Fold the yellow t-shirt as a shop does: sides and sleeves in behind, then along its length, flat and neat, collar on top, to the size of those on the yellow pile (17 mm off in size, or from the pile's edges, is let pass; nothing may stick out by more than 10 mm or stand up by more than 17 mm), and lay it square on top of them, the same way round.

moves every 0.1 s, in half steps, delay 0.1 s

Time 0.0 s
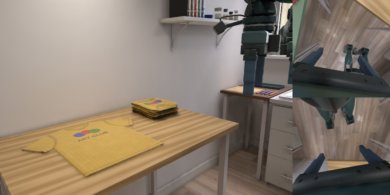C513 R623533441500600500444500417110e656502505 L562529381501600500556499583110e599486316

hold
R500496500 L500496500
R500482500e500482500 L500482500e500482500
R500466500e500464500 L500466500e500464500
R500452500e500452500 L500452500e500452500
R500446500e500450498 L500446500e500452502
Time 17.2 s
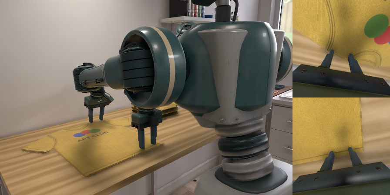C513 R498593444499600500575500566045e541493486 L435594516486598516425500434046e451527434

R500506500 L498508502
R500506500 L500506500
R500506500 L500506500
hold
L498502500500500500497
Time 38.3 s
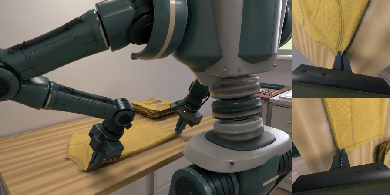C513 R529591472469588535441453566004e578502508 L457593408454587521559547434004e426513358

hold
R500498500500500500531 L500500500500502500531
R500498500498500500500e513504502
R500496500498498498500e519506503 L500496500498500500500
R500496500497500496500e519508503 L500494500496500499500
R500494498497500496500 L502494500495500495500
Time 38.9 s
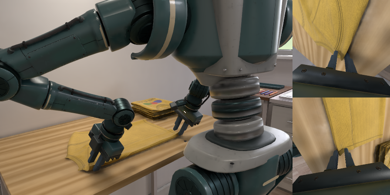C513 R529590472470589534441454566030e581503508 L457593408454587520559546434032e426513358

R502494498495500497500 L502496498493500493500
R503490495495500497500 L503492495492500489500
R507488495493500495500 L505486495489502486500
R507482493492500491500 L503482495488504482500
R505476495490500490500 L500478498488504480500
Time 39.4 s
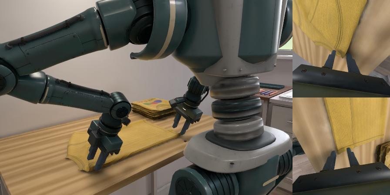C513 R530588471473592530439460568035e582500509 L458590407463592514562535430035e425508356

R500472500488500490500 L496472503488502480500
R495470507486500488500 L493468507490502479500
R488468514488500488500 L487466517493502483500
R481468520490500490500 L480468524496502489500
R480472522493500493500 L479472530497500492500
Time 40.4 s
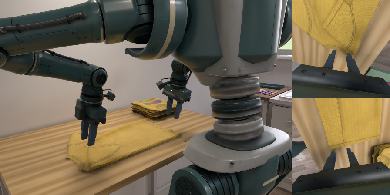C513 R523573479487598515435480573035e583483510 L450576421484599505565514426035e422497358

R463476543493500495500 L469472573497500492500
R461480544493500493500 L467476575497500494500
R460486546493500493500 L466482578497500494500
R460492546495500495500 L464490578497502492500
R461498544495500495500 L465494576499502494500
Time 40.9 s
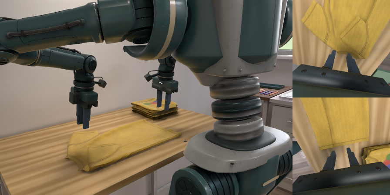C513 R513568490492599508434489574035e579480510 L441570440490600502566508425035e420497373

R463500541495500495500 L467498573499500496500
R463500539495500497500 L468498571499500496500
R465502541497500496500 L468500569499500496500
R467504539497500496500 L469500565501500496500e508498555
R468504536497500496500 L471502560501500496500
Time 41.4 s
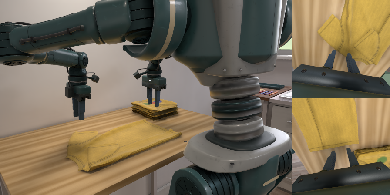C513 R503568501497600504434495575035e573484508 L432570459495600500566504425035e422499388

R470504534498500498500 L472502558499500496500
R469504532498500498500 L476502555499500496500
R473506529498500498500 L479502551
R478506526498500498500 L482502544502500498500
R482506522498500498500 L484502535500500498500
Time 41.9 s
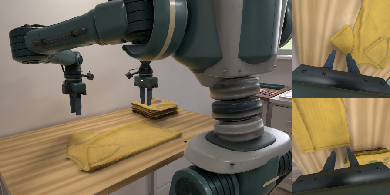C513 R496570509499600501434499575035e566488506 L426570473499600500566501425035e426500401

R485506517 L487502529500500498500
R488504512500500498500 L488502523
R492502510 L493502516
R495502505 L496500509
hold
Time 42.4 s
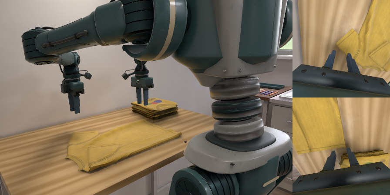C513 R493571513500600500434501575035e563490504 L423571479500600500566500425035e428501406

hold
hold
R500506502500500500495 L500508498500500500496
R501516504 L500518500
R501528504500500500496 L498532500
R498538502 L498540500
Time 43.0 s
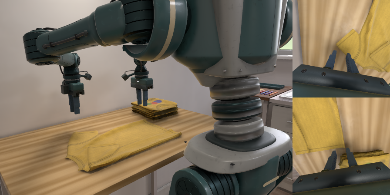C513 R493573514500600500434500575027e562492504 L423573480500600500566500425031e429502407

R499542504e488520492 L498548498
R501546504 L500552500
R501546506 L500554500
R501548504 L498554500
R499544504 L498550500
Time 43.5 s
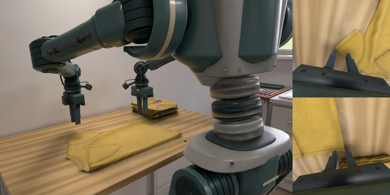C513 R493584515500600500434500575026e559499502 L422586479500600500566500425031e432509409

R501540504 L498544500500498500500
R500532502500500502500 L500534500
R498522502 L500524500
R500512502
hold
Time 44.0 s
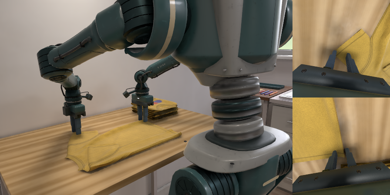C513 R493593515500600500434500575026e558504500 L422595479500600500567500425031e435513411

L500500500
hold
hold
R500502500 L500502500
R500504500 L500506500
R500508500 L500508500
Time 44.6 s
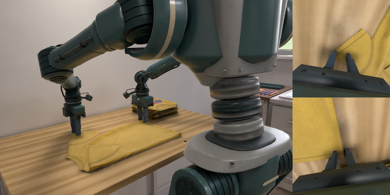C513 R493593516500600500434500575026e558504500 L422596479500600500567500425031e435513411

R500508500 L500508500
R500508500 L500508500
R500508500 L500508500
R500508498
hold
hold
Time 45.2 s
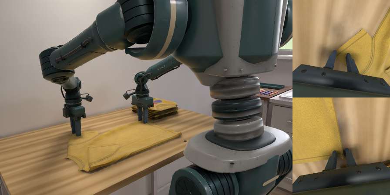C513 R493594516500600500434500575026e557505499 L422597479500600500567500425031e435513411

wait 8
R500508500500500500497 L500508500500500500497
L500508500500500500496
R498508500500500500497
L500508498500500500497
R498506500500500500497 L500510498
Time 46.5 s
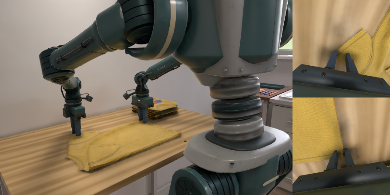C513 R493594515500600500434500575021e557505499 L422597479500600500567500425024e435513411

L500510498500500500497
R500506500500500500497
R500508500 L500508498500500500497
R500508500500500502497
L500508498498500500497
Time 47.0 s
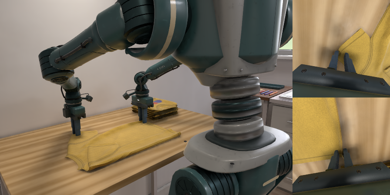C513 R493594515500600500434500575013e557505499 L422596479500600501567501425019e435513411

R500508500500498500497
L500510500500500500497
R498506500500500500497
L500508498500500498497
R500508500500500500497
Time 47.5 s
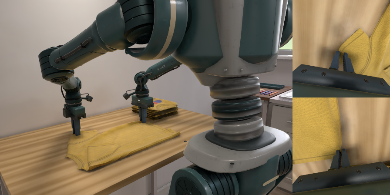C513 R493594515500600500434500575005e557505499 L422597479500600501567501425011e435513411

R500508500 L500510498498500500497
hold
L500508498498500500497
hold
R500508500500500500508
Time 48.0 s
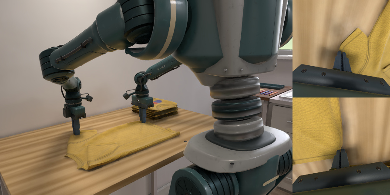C513 R493594515500600500434500575002e557505499 L422597479500600500567500426002e435513411

hold
hold
L500510498500500500508
hold
R500506500
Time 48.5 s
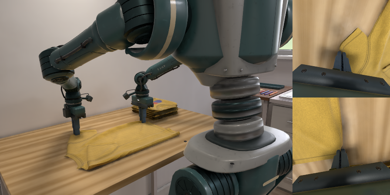C513 R493594515500600500434500575003e557505499 L422597479500600501567500426003e435513411

hold
R500508500 L500508498
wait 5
R500506500500500500505 L500504498498502500505
L500498498
R500502500 L500490498
R502500500 L501482496
R502496498 L503474495
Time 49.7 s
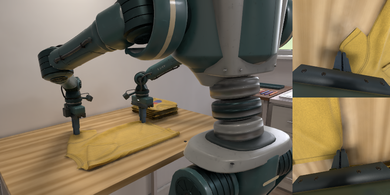C513 R493594515500600500434500575002e558505499 L422595479500600500566500425002e434512410

R504492497 L505468493
R504490497505500503500 L508462490503500504500
R506488497507500507500 L514460485507500507500
R507486493510500508500 L518460478510500508500
R508486490510500508500 L522458474510500508500
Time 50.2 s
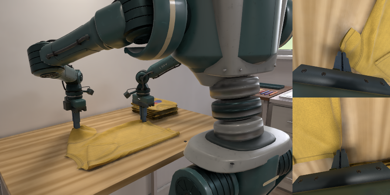C513 R494592515497600504434495575002e561501502 L425586476496600503566505425002e428508402

R508488490510500510500 L525460471510500508500
R510490490510500510500 L528464466512500508500
R510488488510500510500 L532470464512500508500
R512488486510500508500 L533472461510500510500e485482454
R512490486510500508500 L535476459510500510500e488484459
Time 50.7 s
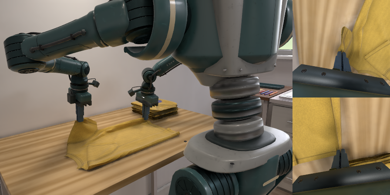C513 R496588512488598513435482574002e567495506 L432576468488598513565518426002e423503388

R514494485510500508500 L537478459510500510500e490488457
R514494485512500510500 L539484456510500508500e492494457
R512494486512500510500 L540488454512500508500e494494458
R514498485510500508500 L540496454512500508500e497500462
R514496485510500508500e511490504 L540500454510500510500
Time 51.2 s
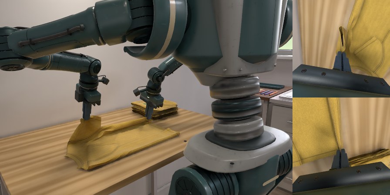C513 R499587508480595523437469571002e572492508 L442571456480595523563531429002e421501377

R514498485510500510500e511494504 L539504456510500510500
R512500486510500510500e513500504 L539508456510500510500
R512504486510500510500 L535514457510500508500
R512504488512500510500 L535516461512500508500
R512508488512500508500 L532524462512500510500
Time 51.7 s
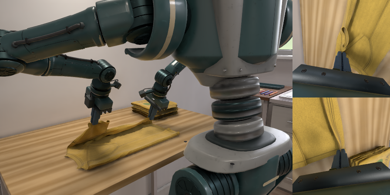C513 R502587505471590532440457568002e575493508 L452573445472591532560542432002e422504371

R508506488510500510500 L530526466510500510500
R508508490510500510500 L527530471510500510500
R508508490510500510500 L524534473510500510500
R507508493512500508500 L520536478512500508500
R505508493512500508500e502518498 L517536481512500508500
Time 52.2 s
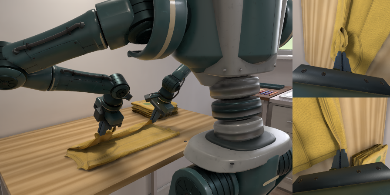C513 R505588502464584540444446563002e578498508 L459580437464584540555554437002e424512369

R503510495510500508500e502516498 L512536488510500508500
R501510496508500509500 L509532492507500507500
R502508498 L505528495
R502508500 L503524495
L500518498
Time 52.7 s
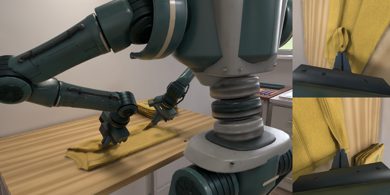C513 R506590501459579546448438559002e578502508 L462589434460579545553561440002e427518369

R500504500 L500514500
hold
R500502500
hold
hold
R502498498
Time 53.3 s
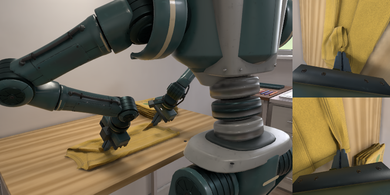C513 R506591501459579546448439559002e578502508 L462591434460580545553561440002e427519369

R505498495 L500498498500500502500
R507498493 L501498496
R508498490 L503498495
hold
hold
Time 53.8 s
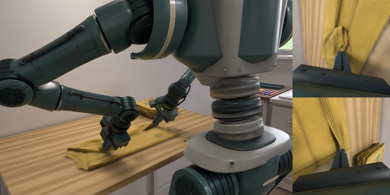C513 R507591499459579546448439559002e579502508 L462591433459579545552561440002e427519369

hold
R500500500500500500519 L500498500502500500521
R500498500
R500496500 L502496500502500500500
R502494498 L502496500
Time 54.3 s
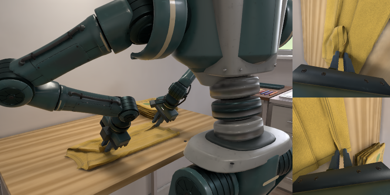C513 R507590499459579546448439559021e579502508 L462590433459579546552562441023e427519368

R504496497 L504496497
R505496495 L503498495
R507496493500500498500 L506496491498500498500
R510494488497500496500 L510494488497500496500
R512490486493500495500 L512490486493500495500
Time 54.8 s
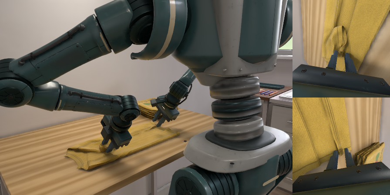C513 R509589498460580545447440559021e580501508 L464589432460580546553560441023e427519367

R514486485490500492500 L514486485490500492500
R512480486488500488500 L512480488488500488500
R512476488483500485500 L512476486483500485500
R509470492480500481500 L508472490481500483500e487466505
R506464497480502481500 L503466495478500482500
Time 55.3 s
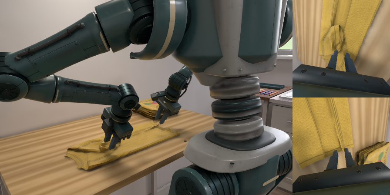C513 R512584494470589534441454566021e580493510 L467583428470589535559546434023e425513367

R498460502478504482500 L499462504478496480500
R497460505478508482500 L496458513478492480500
R493462507480512481500e485456497 L496460521480488481500e492484514
R491468508481512483500 L496466521483488483500e495480525
R493480505488508490500 L496482513488492490500
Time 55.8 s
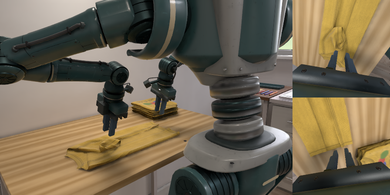C513 R511574495486597519441477577021e578482509 L466573432484597517570523432023e422506370

R498492502495504497500
hold
hold
L487506508500504500495
L475514519500508500500
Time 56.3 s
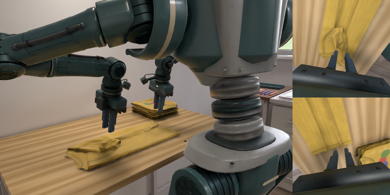C513 R510573496488598517442479579021e578481509 L465573433485598515570521432021e422505372

L460522528500508500495
L453528533500508500495
L451536533500508500495
L455542531500506500496
L464546525500504500497
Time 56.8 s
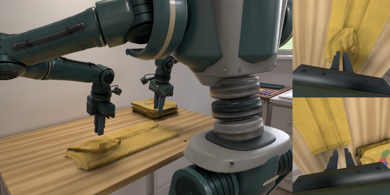C513 R510573496488598517442479579021e578481509 L454581441486598515565521427008e422505372

L473548519
L486544511502500500497
L496536503
L505526495
L511516492
